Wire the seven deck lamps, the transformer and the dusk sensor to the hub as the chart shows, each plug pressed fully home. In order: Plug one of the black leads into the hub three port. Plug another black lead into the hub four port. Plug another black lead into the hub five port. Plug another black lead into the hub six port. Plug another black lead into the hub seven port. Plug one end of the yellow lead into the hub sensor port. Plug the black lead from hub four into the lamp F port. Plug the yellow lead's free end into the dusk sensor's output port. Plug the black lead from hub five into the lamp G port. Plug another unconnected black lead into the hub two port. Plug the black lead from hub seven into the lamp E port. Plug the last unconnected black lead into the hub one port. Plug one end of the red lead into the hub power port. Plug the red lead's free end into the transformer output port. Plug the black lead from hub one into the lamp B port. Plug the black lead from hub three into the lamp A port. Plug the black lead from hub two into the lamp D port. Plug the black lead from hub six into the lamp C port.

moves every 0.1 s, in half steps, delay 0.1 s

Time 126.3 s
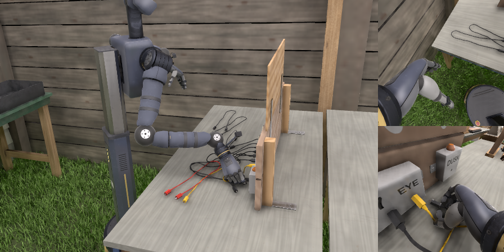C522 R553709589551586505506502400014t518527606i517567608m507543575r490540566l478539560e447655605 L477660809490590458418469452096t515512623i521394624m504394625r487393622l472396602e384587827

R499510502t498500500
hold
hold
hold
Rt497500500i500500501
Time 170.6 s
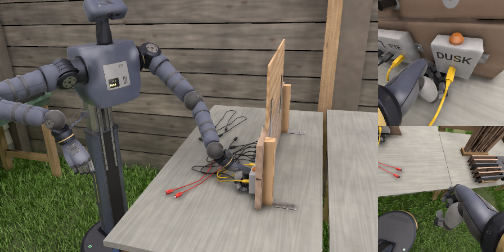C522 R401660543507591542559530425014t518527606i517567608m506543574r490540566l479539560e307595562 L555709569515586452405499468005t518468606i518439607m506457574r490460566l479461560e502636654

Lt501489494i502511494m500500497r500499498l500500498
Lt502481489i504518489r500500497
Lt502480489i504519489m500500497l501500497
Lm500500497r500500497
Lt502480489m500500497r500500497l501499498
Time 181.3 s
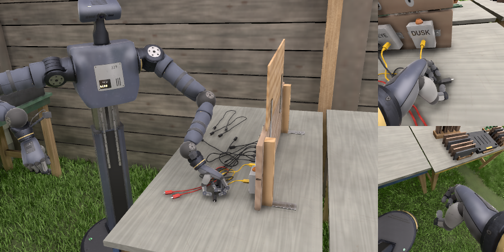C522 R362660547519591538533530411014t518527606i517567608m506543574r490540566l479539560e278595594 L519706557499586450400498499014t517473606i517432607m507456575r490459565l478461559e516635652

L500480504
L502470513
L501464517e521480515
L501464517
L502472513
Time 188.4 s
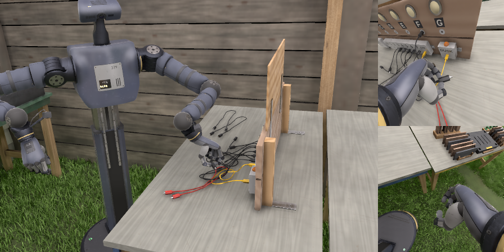C522 R362660547519591538533530411014t518527606i517567608m506543574r490540566l479539560e278595594 L517676564504595468408491463002t517466606i519444607m507455563r490458556l478458551e521620643

L547466530493444500500
L555478521491444499500
L561486511492446498500
L566492502492448498500e493492480
L567496493491450495500
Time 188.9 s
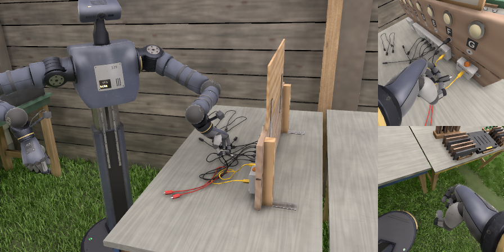C522 R363660547519591538533530411014t518527606i517567608m506543574r490540566l479539560e278595594 L533667571523592467442486420002t517466606i519444607m507455563r490458556l478458551e521620644

L564504489493458496500
L558510485495472497500
L548512486498484496500
L531514491
L515510495
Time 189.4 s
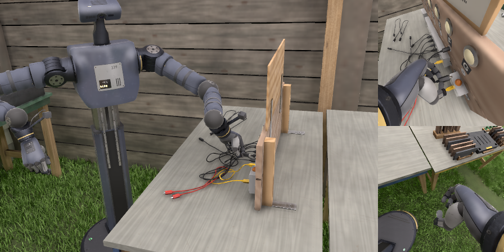C522 R363660547519591538533530411014t518527606i517567608m506543574r490540566l479539560e278595594 L549669568535589471467483407001t517466606i519444607m507455563r490458556l478458551e518618636

L505504499
hold
hold
L509502496500494500500
L520502493498490499500
L522500490498492499500
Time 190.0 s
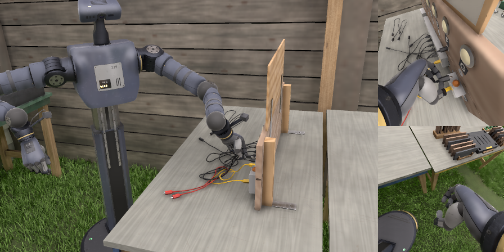C522 R362660547519591538533530411014t518527606i517567608m506543574r490540566l479539560e278595594 L551670567535589472469483407001t517466606i519444607m507455563r490458556l478458551e517618635

L523500493
L520500493
L515498495
L510498494
L510500494
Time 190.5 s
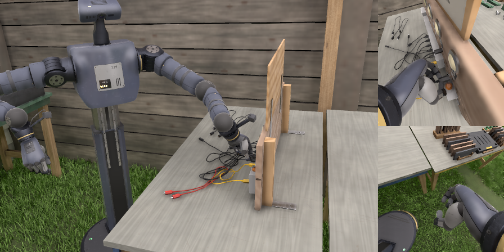C522 R363660547519591538533530411014t518527606i517567608m506543574r490540566l479539560e278595594 L556670565537589473472483406001t517466606i519444607m507455563r490458556l478458551e515617631

L511500493
L514500492
L518500490
L521498489
L522498490
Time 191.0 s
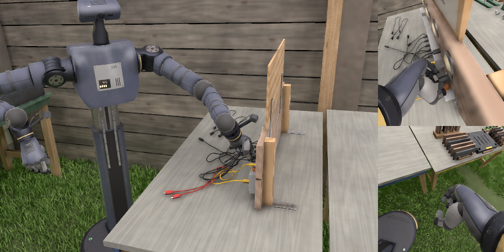C522 R362660548519591538533530411014t518527606i517567608m506543574r490540566l479539560e278595594 L558670564537589473472483406001t516465606i519443607m507455563r490458556l478458551e514616629

L525500489
hold
L517498491
hold
hold
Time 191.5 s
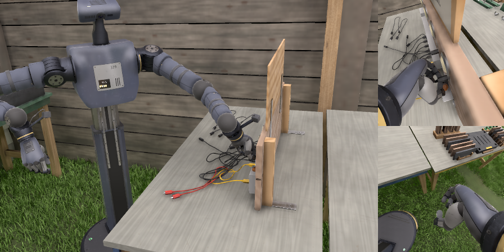C522 R362660548519591538533530411014t518527606i517567608m506543574r490540566l479539560e278595594 L559670564537589473472483406001t514464605i518442607m507455563r490458556l478458551e513615627

L508500495t503490495i502512494
L500500500t501500500i500501500
Lt500502500i500499500
L501500498t500503500i500498500
L500500500t500504500i500498499
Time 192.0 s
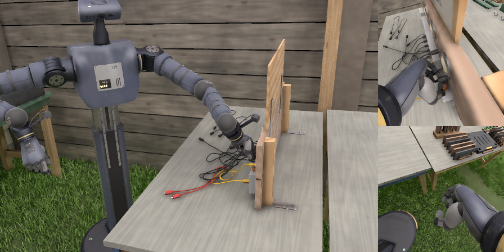C522 R363660547519591538533530411014t518527606i517567608m506543574r490540566l479539560e278595594 L559670564537589472472482406003t514465606i518441608m507455563r490458556l478458551e514616629

Lt500508501i499493499m500501503r500501502l500501501
L496494502t502505501i499492499m500501507r500501506l501502505
L492486505i499494500m500502507r500501505l500501504
L485474510499504502500i500498500m499501507l501502504
L477462514499510502500t501500500i500501500m499500505r500500502l500501504e531492535
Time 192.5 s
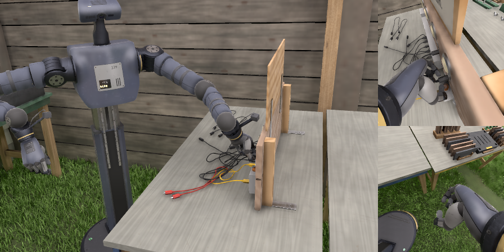C522 R362660547519591538533530411014t518527606i517567608m506543574r490540566l479539560e278595594 L559669564537589472472482406014t516473606i517432607m507456568r490459560l478460554e515616629

L464456521498522503500r500500502l501501504e540492554
L450458526496536507500m500499502l500499503e544496570
L438466530494548510500t501500500m500500501r500500502l501500502e545496580
L428476532494554510500r500500502l500500501
L424488529496554511500
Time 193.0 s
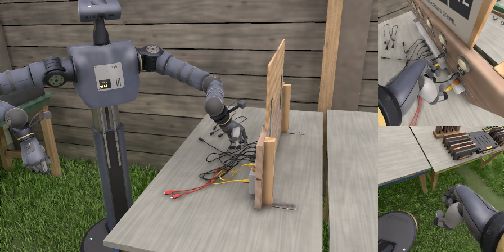C522 R362660547519591538533530411014t518527606i517567608m506543574r490540566l479539560e278595594 L549659568527589463453479414013t516473606i517433607m506456573r490459563l479461559e525614645

L429498525496550511500r500500502
L447504519497540510500
L467506513499526506500
L485506505500512504500
L496502500501504503500
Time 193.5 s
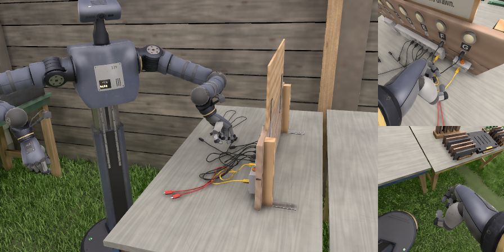C522 R362660547519591538533530411014t518527606i517567608m506543574r490540566l479539560e278595594 L530657575500588453423470444013t517473606i517433607m506457574r490459566l478461560e530615660

L498500499
hold
B500500501
B500500510
B500500526
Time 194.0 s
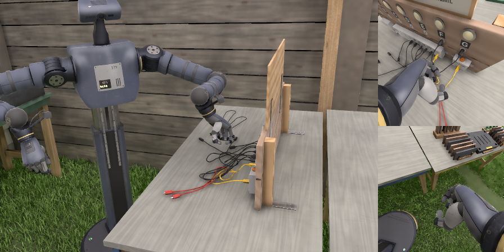C522 R363660547519591538533530411014t518527606i517567608m506543574r490540566l479539560e278595594 L529657575498588453422469445013t517473606i517433607m506457574r490459566l479461560e530615660

R503500499 L503500502 B500500544
L505502503 B500500556
R504498500 L505502503 B500500561
L502500504 B500500558
L499498502 B500500549
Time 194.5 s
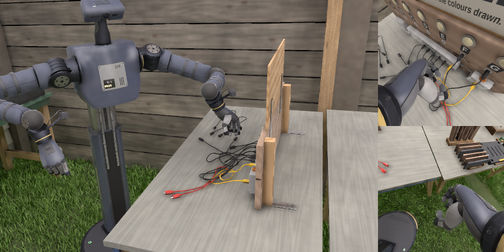C522 R380660544514591540545530416014t518527606i517567608m506543574r490540566l479539560e292594576 L541658595505588453431469435013t517473606i517433607m506457574r490459566l479461560e530615682

R497500501 B500500533
B500500515
R496500500 L496500495
hold
hold
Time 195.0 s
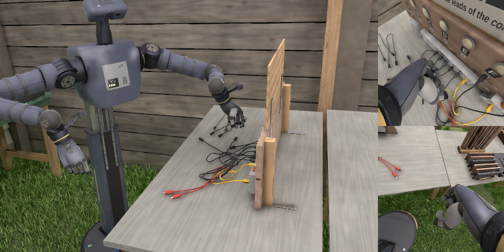C522 R397660543508591542556530423014t518527606i517567608m506543574r490540566l479539560e303595565 L550658615511588454440469426013t517473606i517433607m506457574r490459566l479461560e528615697

hold
R502500501 L502500501
hold
hold
L493498516498508503500
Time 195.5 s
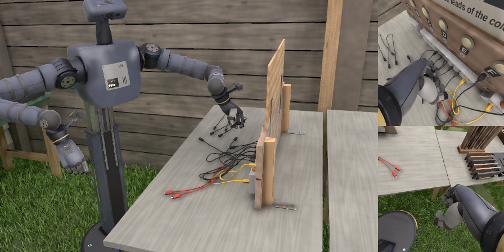C522 R396660543508591542556530423014t518527606i517567608m506543574r490540566l479539560e302595566 L550658614511588454440469426013t517473606i517433607m506457574r490459566l479461560e528615696

L484498539495518509500
L476498572492528514500
L469498595491540518500
L466500612491546518500
L470504617494548518500
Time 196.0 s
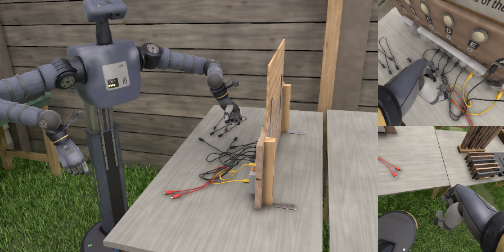C522 R396660543508591542556531423014t518527606i517567608m506543574r490540566l479539560e302595566 L544657627493586450429460442013t517473606i517433607m506457574r490459566l479461560e526609717

L474510617496548514500
L479514618498548511500
L484520621499546506500
L488524621499544502500e436400564
L492526619498544496500
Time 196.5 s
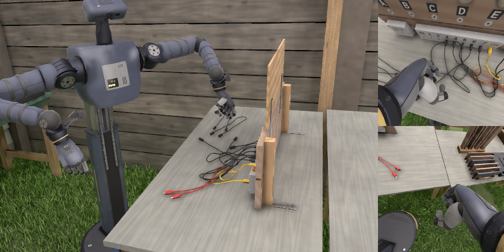C522 R396660543508591542556530423014t518527606i517567608m506543574r490540566l479539560e302595566 L536660656465582456417451474013t517473606i517433607m506457574r490459566l479461560e511581748

L494530615497542493500
L494536613496540491500
L498536606494538487500
L499536592493534484500e466492522
L499536581493528484500e457524537
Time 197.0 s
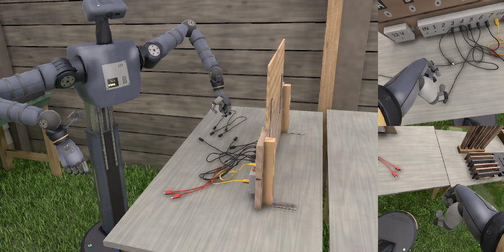C522 R396660543508591542556530423014t518527606i517567608m506543574r490540566l479539560e302594566 L533668688454584469411455510013t517473606i517433607m506457574r490459566l479461560e498564756

L498536573490526485500e448548548
L497540568489526484500e446560547
L495546562488524486500e443574545
L496548558488524486500e432588543
Re500500500 L494552553484524484500e431602534
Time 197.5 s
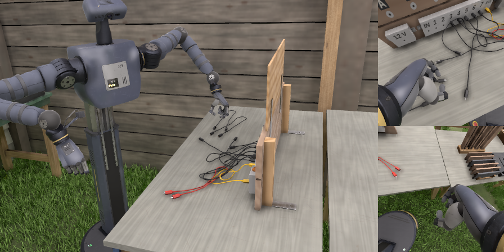C522 R396660543508591542556530423014t518527606i517567608m506543574r490540566l479539560e302595566 L533680711460588472412472537013t517473606i517433607m506457574r490459566l479461560e484577768

L492562544480524483500
L491568534478522482500
L490562520481520484500
L490548508484516488500
L495528501490508494500
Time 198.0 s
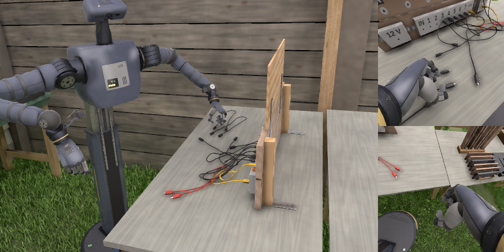C522 R396660543508591542556530423014t518527606i517567608m506543574r490540566l479539560e302595566 L531695721467587465418491556013t517473606i517433607m506457574r490459566l479461560e468606772

hold
hold
hold
L490518489501498498500
L481536482501496498500e475536492
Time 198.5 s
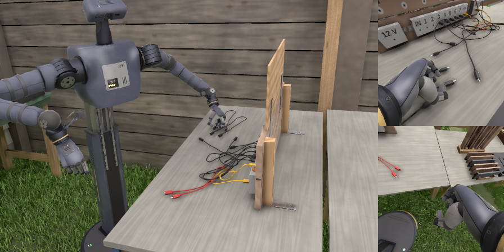C522 R396660543508591542556530423014t518527606i517567608m506543574r490540566l479539560e302595566 L530700721468586461421498561013t517473606i517433607m506457574r490459566l479461560e466612770

L484536484e467552485
L492530490e474552482
L498524496e483540485
L500520500e488528488
L500510500e495516492
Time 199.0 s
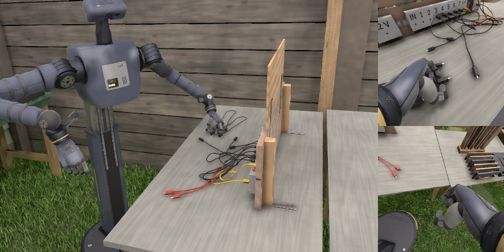C522 R396660543508591542556530423014t518527606i517567608m506543574r490540566l479539560e302595566 L527709718469587461420498559013t517473606i517433607m506457574r490459566l479461560e460624767

hold
Li499499502
hold
Lt499496501i500502502
Lt499495500i500504501
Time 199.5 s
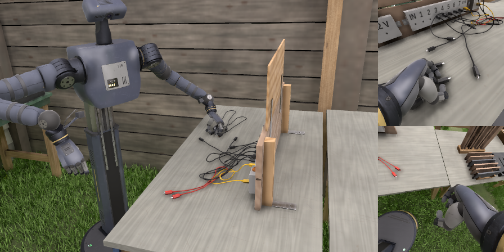C522 R396660543508591542556530423014t518527606i517567608m506543574r490540566l479539560e302595566 L527709718470587461420499560013t518473606i518434607m506457574r490459566l479461560e459625766

hold
Li500504501
Li500504501
Lt499498501i500504501
Li501504501
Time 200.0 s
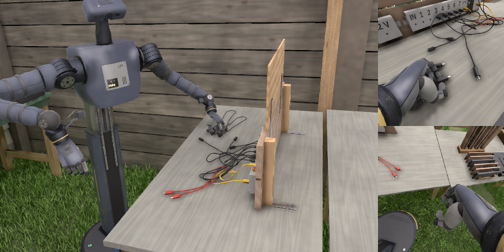C522 R396660543508591542556530423014t518527606i517567608m506543574r490540566l479539560e302595566 L527709718470587461420499559006t518468606i518438607m506457574r490459566l479461560e459626766

Lt500497500i501504500
Lt500494497i501507497m500500499r500500499l500500499
Lt501486492i502514492m500500497r500500497l501500497
Lt502479488i503519488
Lt502480489m500500497r500500497
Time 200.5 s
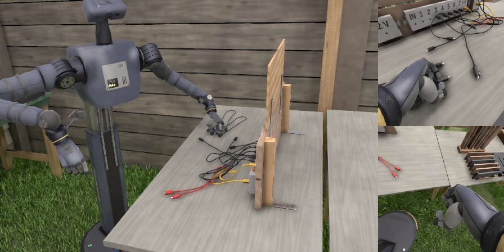C522 R396660543508591542556530423014t518527606i517567608m506543574r490540566l479539560e302595566 L527709718470587461420499559002t518466605i519442606m506457572r490459564l479461558e459626766

Li504517491m500500497r499500497l501499497
Li503517490m500500497
Lm500500497r500500497
Lm500500497r500499497l500500498
L501500503
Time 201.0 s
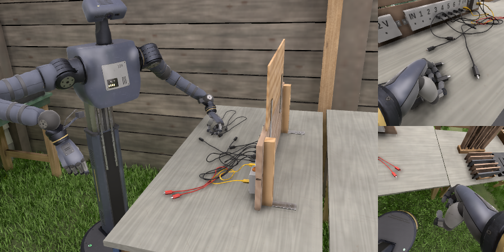C522 R396660543508591542556530423014t518527606i517567608m506543574r490540566l479539560e302595566 L527709718470587461420499559001t518465605i519442606m506457568r490459560l479460555e459625766

L502492501m500500497r500499497l500500498
L502480501
L500466500503496502500t502485491i503515492m500499498r500499498l500499498
L497448498511488509500t501489494i502511495m500499498r500499498
L493434496519482516500t501491495i502509496
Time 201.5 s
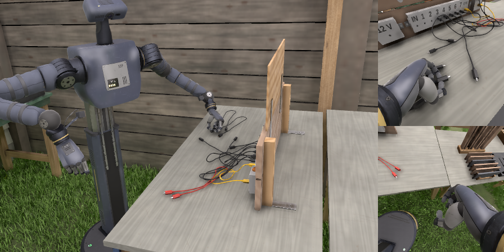C522 R396660543508591542556530423014t518527606i517567608m506543574r490540566l479539560e302595566 L527704718469587462418496557001t518465606i518442606m506456564r490458557l479460552e459622768

L497436489523476520500m500499499r499499499l500499499
L500442481523470523500t502488494i502511495
L503448472521468527500t503485491i502514492l500499500
L507454460518464529500t503483490i502515491
L514458450517460531500t503481488i502517490
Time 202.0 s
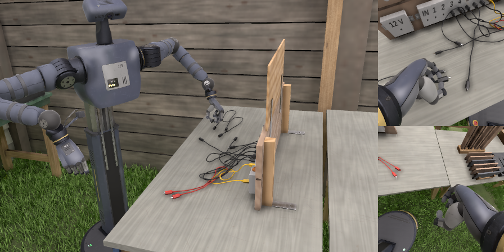C522 R396660543508591542556530423014t518527606i517567608m506543574r490540566l479539560e302595566 L526687714459586471411468532002t517465606i519442606m506455562r490457555l478458551e473589772

L523466442514456531500t503480487i503517489
L532476435509452531500t503479487i503518489
L540484433504450528500
L543490435502448524500
L544498438500448519500
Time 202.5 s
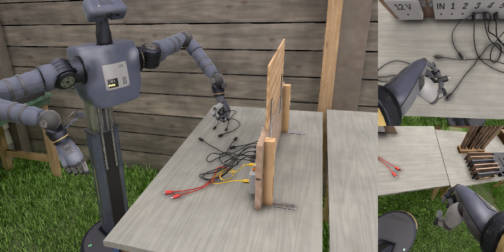C522 R396660543508591542556530423014t518527606i517567608m506543574r490540566l479539560e302595566 L534680696451576458419443491002t517465606i519442607m506455562r490457556l478458551e493580763

L546502439498448515500
L548504438495446509500
L549508441495444504500
L550512444497444501500
L552514445499442497500t503483490i502515491
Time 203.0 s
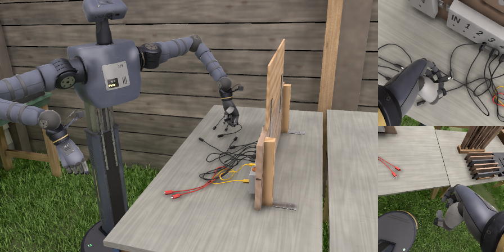C522 R396660543508591542556530423014t518527606i517567608m506543574r490540566l479539560e302595566 L548681679471570435439434456002t517465606i519442607m506455562r490457556l478458551e506585754

L555514447501440494500t503486492i502513493
L557516450503440490500t503489495i501510496
L557520455506444490500
L557526459509452489500t502487493i503512494
L550538467507466492500t502484491i503514492e539528430
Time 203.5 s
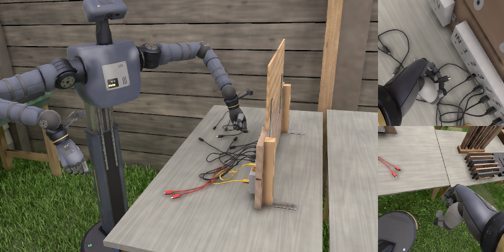C522 R396660543508591542556530423014t518527606i517567608m506543574r490540566l479539560e302595566 L563685667508572431462439431002t518466606i519442607m506455562r490457556l478458551e517592740

L542546476505480496500t502482490i501516491e532524435
L529538487502490497500t503480488i498516490e520518454
L515530495t505478486i504519487
L507514500t504480488i503518489
Lt504485492i503514492m500500499
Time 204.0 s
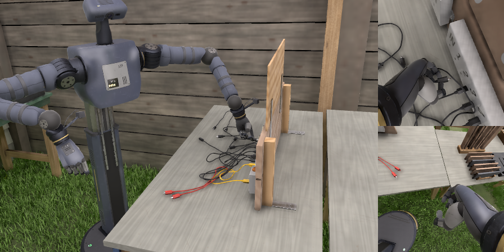C522 R396660543508591542556530423014t518527606i517567608m506543574r490540566l479539560e302595566 L574695661523574437473443423002t516465606i519442607m506455562r490457556l478458551e525598726

Lt503489495i502510495r500499499l500500499
Lt503490495i502509495
hold
Lm500500501l501500501
L501500498502498501500
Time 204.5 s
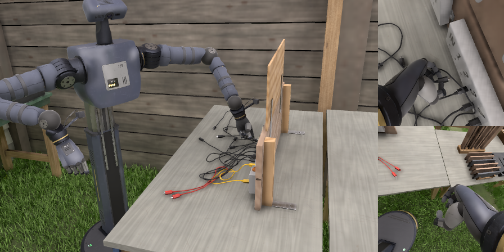C522 R396660543508591542556530423014t518527606i517567608m506543574r490540566l479539560e302595566 L574696661523574437473443423002t516466607i520442608m506455561r490456555l478458550e525598726

L510498494502488504500
L522496487503480507500
L525496485501486505500
L526498488
L520500493
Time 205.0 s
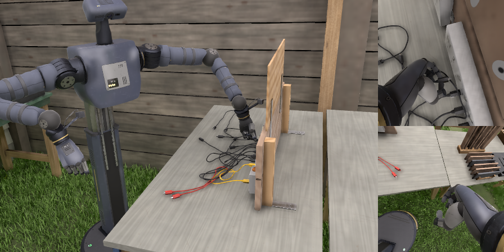C522 R396660543508591542556530423014t518527606i517567608m506543574r490540566l479539560e302595566 L579695659526576441483443420002t516466607i520442607m506455562r490456555l478458551e526599722

L514500497
L510500494
L510498494
L511498493t503488494i501511495r500501501
L515496490t503486492i501512493
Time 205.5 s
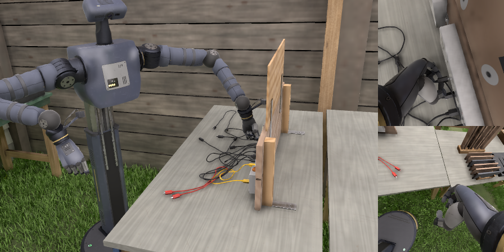C522 R396660543508591542556530423014t518527606i517567608m506543574r490540566l479539560e302595566 L582695658526576441483443420002t516465606i520442607m506455562r490456555l478458551e527600719

L518496490t503484491i502514492
L519498488t504482490i503516490
L521498489t505481489i504518489
L521496489t506480488i504520487
L519496488
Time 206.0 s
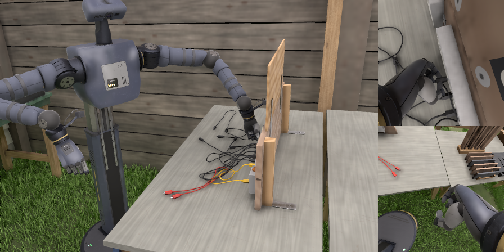C522 R396660543508591541556530423014t518527606i517567608m506543574r490540566l479539560e302595566 L584695657526576441483443419001t514464605i518442607m506455562r490457556l478458551e528601717

hold
hold
L507498497t506483490i503517489m500500501
L500500500t505493496i501508495m500501505r500501504l500501501
L500502500t504504501i499496499m500501506r500503506l501501504
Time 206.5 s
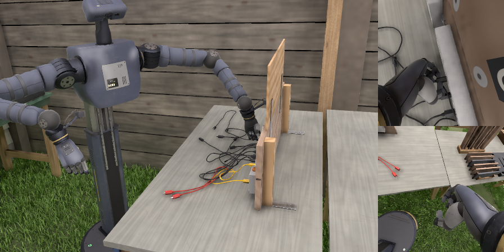C522 R396660543508591542556530423014t518527606i517567608m506543574r490540566l479539560e302595566 L584696657526576441483443420000t514464605i519442607m506455563r490457556l478458551e528601717

Lt503508502i499491500m500502508r500502505l501502505
Lt503509503i499490501m500500506l500501504
L499500502t501508502m500499504r500500502
L497496505t500503500i499498501m500500502r500500503l500500502
L494488510m500500503
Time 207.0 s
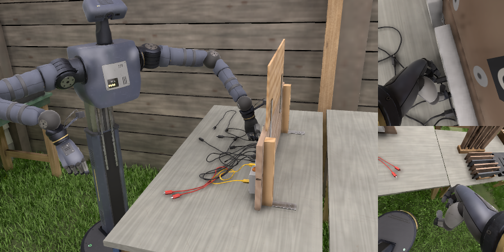C522 R396660543508591542556530423014t518527606i517567608m506543574r490540566l479539560e302595566 L584696657526576440483443420014t518473607i518432607m506456572r490460562l478460556e528601717

L488476516503502499500i500501500r500500502
L480466523503508499500r500500502l500500502
L467454524505518499500t500499500
L453446524511530497500
L443438522515538495500l501501501
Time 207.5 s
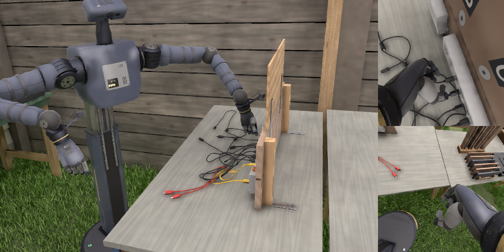C522 R396660543508591542556530423014t518527606i517567608m506543574r490540566l479539560e302595566 L578687662521578441474446420014t517474607i517432608m506456575r490460566l478460559e525596726

L437434520516544493500
L437430516515548490500
L440426511516548489500
L447426508513546489500
L454432507511542490500
